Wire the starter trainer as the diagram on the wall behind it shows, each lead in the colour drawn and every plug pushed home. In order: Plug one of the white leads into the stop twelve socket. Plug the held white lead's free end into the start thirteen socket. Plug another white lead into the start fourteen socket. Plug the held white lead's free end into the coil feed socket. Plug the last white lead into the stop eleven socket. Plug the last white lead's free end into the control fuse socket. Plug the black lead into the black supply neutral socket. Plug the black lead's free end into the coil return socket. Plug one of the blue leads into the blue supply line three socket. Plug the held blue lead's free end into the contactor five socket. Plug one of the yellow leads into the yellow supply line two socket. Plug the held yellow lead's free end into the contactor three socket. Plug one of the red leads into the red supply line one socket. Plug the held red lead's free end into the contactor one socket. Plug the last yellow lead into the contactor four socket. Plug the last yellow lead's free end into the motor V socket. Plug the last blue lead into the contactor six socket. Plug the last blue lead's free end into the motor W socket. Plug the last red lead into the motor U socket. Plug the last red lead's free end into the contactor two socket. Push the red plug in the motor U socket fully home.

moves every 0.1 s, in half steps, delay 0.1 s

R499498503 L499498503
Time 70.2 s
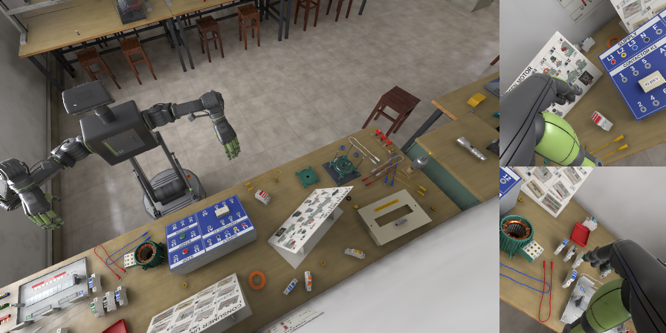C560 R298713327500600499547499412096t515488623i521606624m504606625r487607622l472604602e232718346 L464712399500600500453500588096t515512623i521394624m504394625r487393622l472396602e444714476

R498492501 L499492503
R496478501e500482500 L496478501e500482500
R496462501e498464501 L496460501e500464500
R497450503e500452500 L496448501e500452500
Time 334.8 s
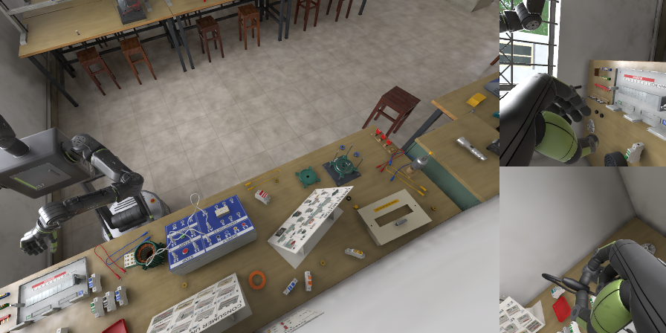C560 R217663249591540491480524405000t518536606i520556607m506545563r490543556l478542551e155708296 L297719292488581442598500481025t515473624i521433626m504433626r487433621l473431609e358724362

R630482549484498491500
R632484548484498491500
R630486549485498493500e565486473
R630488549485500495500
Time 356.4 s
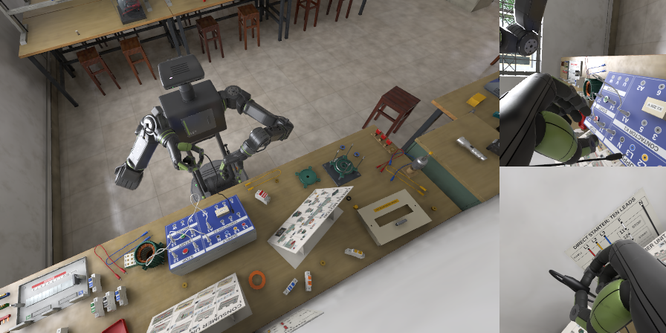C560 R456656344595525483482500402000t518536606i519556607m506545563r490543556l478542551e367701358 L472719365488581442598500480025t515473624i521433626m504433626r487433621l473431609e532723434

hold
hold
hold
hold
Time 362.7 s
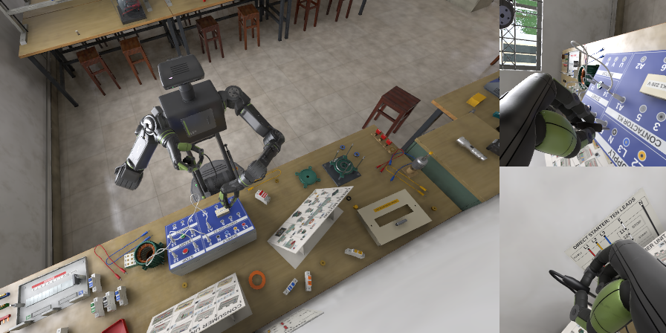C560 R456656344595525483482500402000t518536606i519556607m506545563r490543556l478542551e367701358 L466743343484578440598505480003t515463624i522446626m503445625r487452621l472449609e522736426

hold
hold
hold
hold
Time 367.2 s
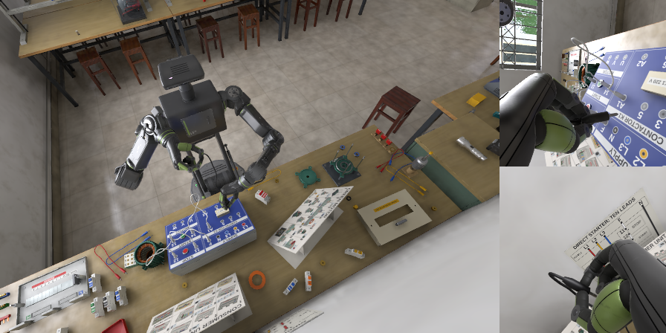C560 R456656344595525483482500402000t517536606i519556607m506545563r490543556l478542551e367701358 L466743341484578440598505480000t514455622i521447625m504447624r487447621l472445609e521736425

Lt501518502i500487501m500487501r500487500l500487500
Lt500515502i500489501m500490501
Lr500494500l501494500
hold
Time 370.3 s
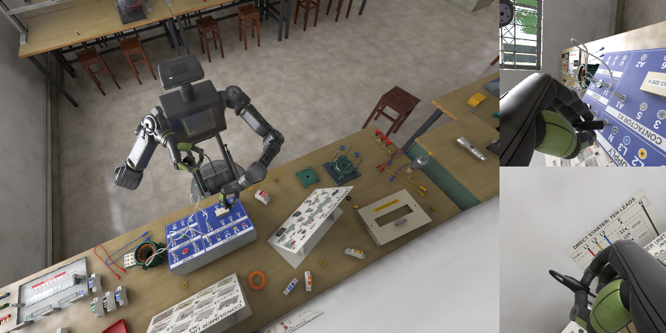C560 R456656344595525483482500402000t518536606i519556607m506545563r490543556l478542551e367701358 L466743341484578440598505480003t514464624i521443626m504448624r487449622l472447610e521736426

Lt503479492
Lt503486495i499511496m500501499
Lt502489496i499509497
Lt500504503i500502501m500502502r500502500l500503500
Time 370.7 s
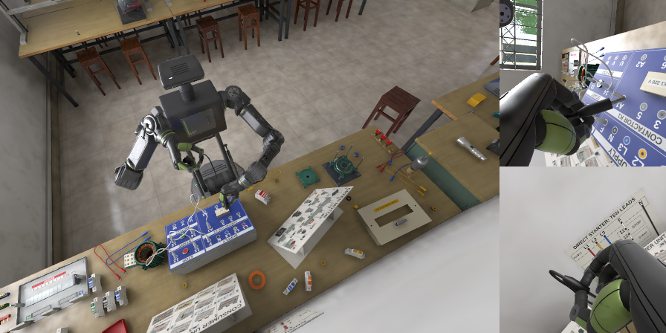C560 R456656344595525483482500402000t518536606i519556607m506545563r490543556l478542551e367701358 L466743341484578440598505480000t515455621i521447625m504449623r487451622l472449610e521736426

Lt500503503m500501502r501500500l500502500
Lt501501502r500498500l500498499
Lt501496499i499505498m500501499
Rt500510495 Lt502491496i499507497m500503498l500497500
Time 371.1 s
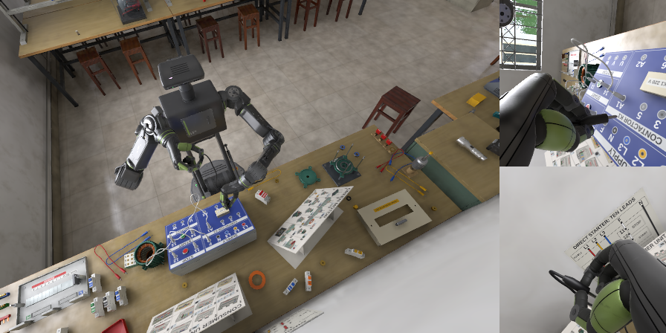C560 R456656344595525483482500402000t518536606i519556607m506545563r490543556l478542551e367701358 L466743341484578440598505480000t515458624i521448626m504450625r487450622l472449609e521736426

Lt501496498i499503498m500499499r500496500l500495501
Lt501507500i500493500m500491500r500489500l499492501
Lt501515501i500486500m500485501r500485500l500486500
Lt501515501i500487501m500487501l501491500
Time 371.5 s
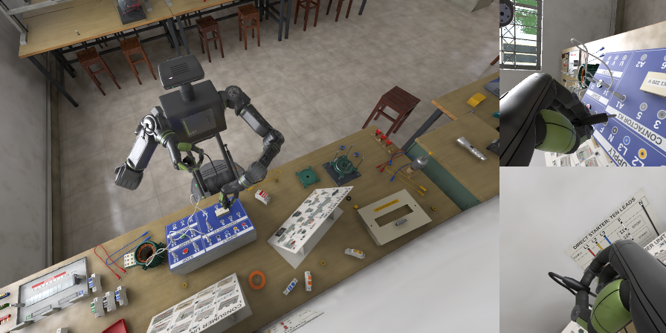C560 R456656344595525483482500402000t517536606i519556607m506545563r490543556l478542551e367701358 L466743341484578440598505480005t515463624i521443625m504442625r487440622l472440610e521736426

Li500491500m500491501r500493500l501492499
Li500496500r500497500l500495500
hold
hold
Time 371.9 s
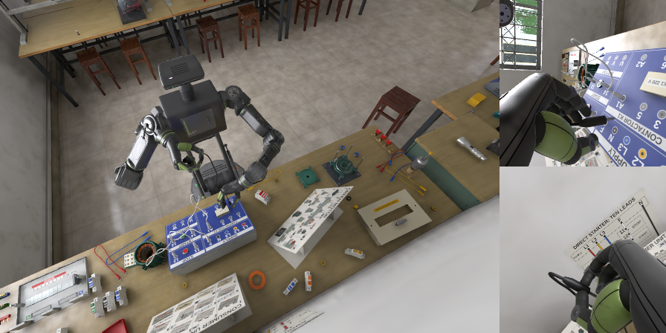C560 R456656344595525483482500402000t517536606i519556607m506545563r490543556l478542551e367701358 L466743341484578440598505480024t515473624i521433626m504433626r487433622l472431609e521736426

hold
hold
hold
hold
L500498504
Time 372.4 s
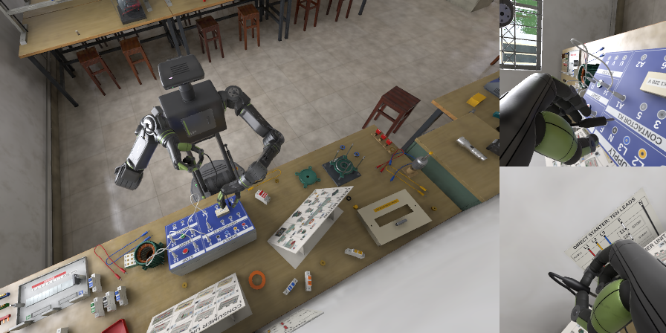C560 R456656344595525483482500402000t517536606i519556607m506545563r490543556l478542551e367701358 L466743341484578440598505480025t515473624i521433626m504433626r487433622l472430610e521736426

L502498510
L503498514
L504498511
L502498506
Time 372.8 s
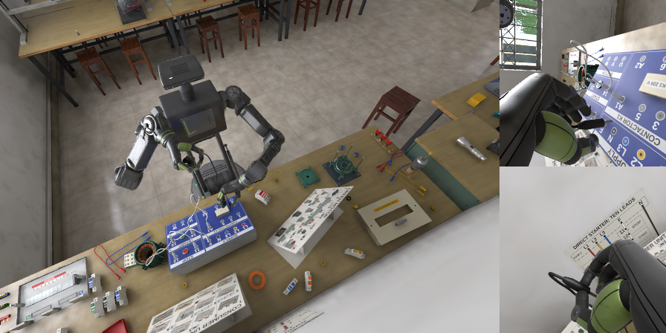C560 R456656344595525483482500402000t517536606i519556607m506545563r490543556l478542551e367701358 L467744343484578440598505480025t515473624i521433626m504433626r487433622l472430610e522737427

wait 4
L499496503
hold
hold
L499498503
hold
hold
L500498500
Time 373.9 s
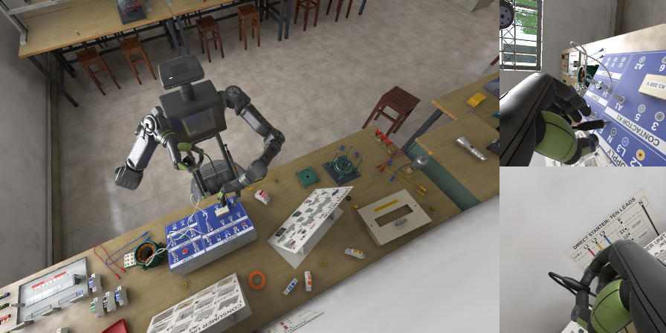C560 R456656344595525483482500402000t517536606i519556607m506545563r490543556l478542551e367701358 L467743343484578440598505480025t515473624i521433626m504433626r487433622l472430610e522737427

L499498498t500495500i500506499m500506499r500505500l500506500
L499498498i500506499
Li500505500m500506500r500505500l501506500
Rt503510495 Lt499496500i500503500m500505500r500505500l501507500
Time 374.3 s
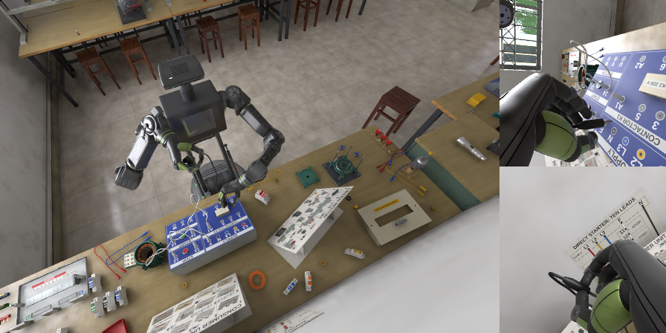C560 R456656344595525483482500402000t517536606i519556607m506545563r490543556l478542551e367701358 L467744342484578440598505480015t516468624i521439625m504439625r487438622l472436610e522737426

L499498503i500503500m500505500r500505500l500506500
Lt500496500i500504500m500505500r500506500l500506499
Lt500496500i500504500m500505500r500506500l500506499
Lt500496500i500504500m500505500r500506500l500505500
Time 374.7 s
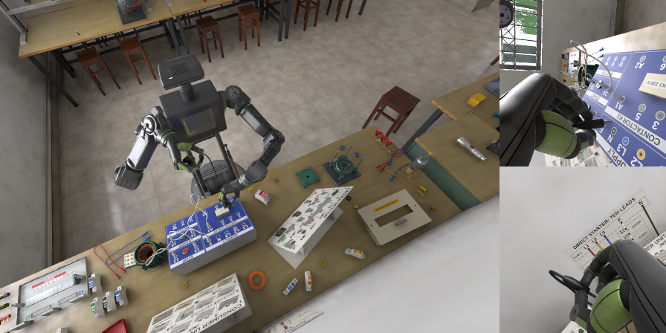C560 R456656344595525483482500402000t518536606i519556607m506545563r490543556l478542551e367701358 L467744342484578440598505480007t515465624i521442626m504445625r487444622l472444609e522737426

Lt500497499i500502499m500501499
Lt501488496i499507497m501503498r500504500l500503500
Lt503480493i499512496m501505498r500503500
Lt503478491i499513495
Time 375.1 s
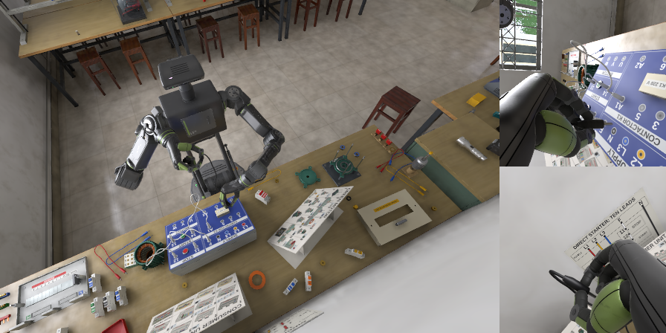C560 R456656344595525483482500402000t518536606i519556607m506545563r490543556l478542551e367701358 L467744342484578440598505480001t514461624i521442625m504449624r487450622l472448609e522737426

Lt503480492
Lt502489495i500508497
Lt502488495i499509497m500503498
Lt500503503i500501501m500503501r500503500l500502500
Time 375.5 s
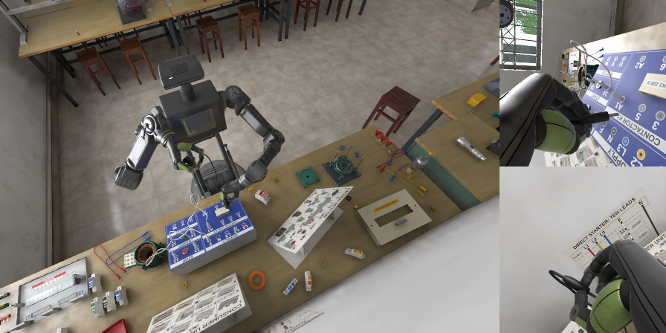C560 R456656344595525483482500402000t518536606i519556607m506545563r490543556l478542551e367701358 L466744342484578440598505480000t515455621i521446624m504450624r487451622l472449609e522737426

Li500502501m500500501r500499500l500498500
Lt500501502i500504501
Lt501494498i500505499m500501499
Lt501489496i499507497m500503498r500498500
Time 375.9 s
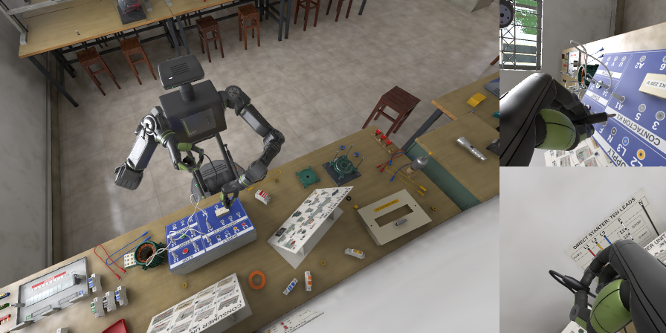C560 R456656344595525483482500402000t518536606i519556607m506545563r490543556l478542551e367701358 L467744342484578440598505480000t515457624i521447626m504450625r487450622l472447609e522737426

Lt501496497i500499499m500498499r500495500l500496501
Lt500508500i500490501m500488501r500489500l500490501
Lt500517501i500487500m500482502r500485500l500487500
Lm500487500r500489500l501492499
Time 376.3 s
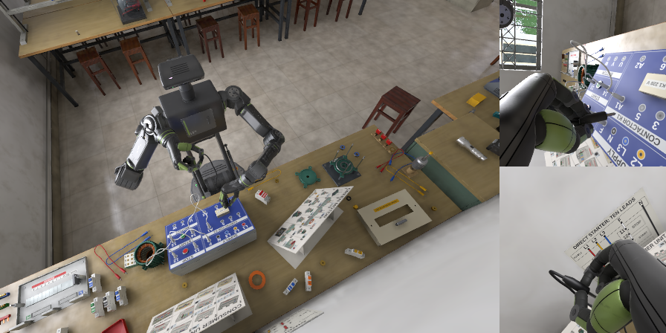C560 R456656344595525483482500402000t518536606i519556607m506545563r490543556l478542551e367701358 L467744342484578440598505480008t515463624i521439626m504440626r487440622l472438610e522737426

Lt500511501r500493500l501493499
hold
Lm500499500
hold
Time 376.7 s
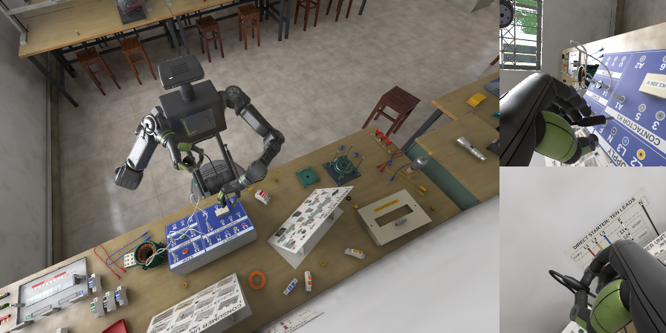C560 R456656344595525483482500402000t518536606i519556607m506545563r490543556l478542551e367701358 L467744342484578440598505480025t515473625i521434626m504434625r487433622l473431609e522737426

hold
hold
hold
hold
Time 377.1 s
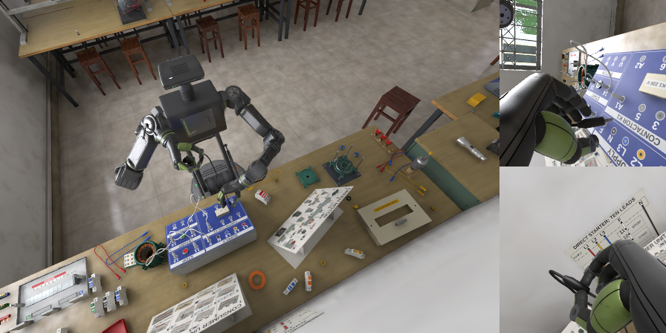C560 R456656344595525483482500402000t518536606i519556607m506545563r490543556l478542551e367701358 L467744342484578440598505480025t515473625i521434626m504433625r487433622l473431609e522737426

hold
hold
hold
hold
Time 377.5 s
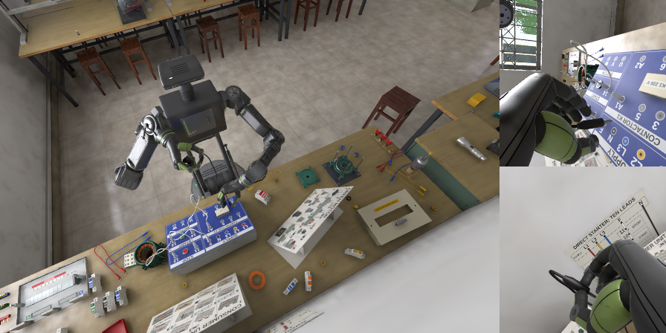C560 R456656344595525483482500402000t518536606i519556607m506545563r490543556l478542551e367701358 L467744342484578440598505480025t515473625i521434626m504433625r487433622l473431609e522737426

hold
hold
hold
hold
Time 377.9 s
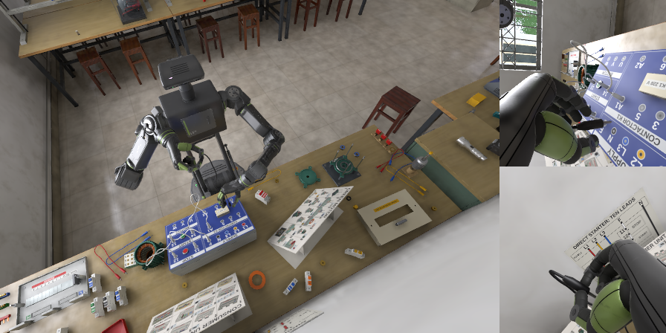C560 R456656344595525483482500402000t518536606i519556607m506545563r490543556l478542551e367701358 L467744342484578440598505480025t515473625i521434626m504433625r487433622l473431609e522737426

Rt500510495
hold
hold
hold
